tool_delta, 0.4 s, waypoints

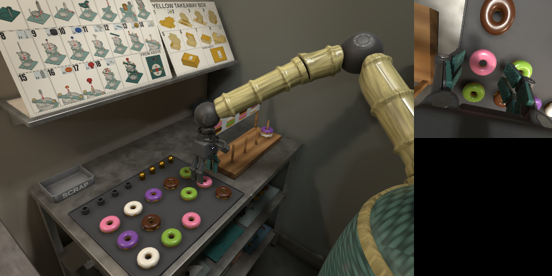R 14 586 777, 0 100 -1, -64 -1 -77, 74. Base. Camera 647, 2 49 87, 100 -4 0

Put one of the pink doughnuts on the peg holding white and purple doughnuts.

R500499532 B500500500
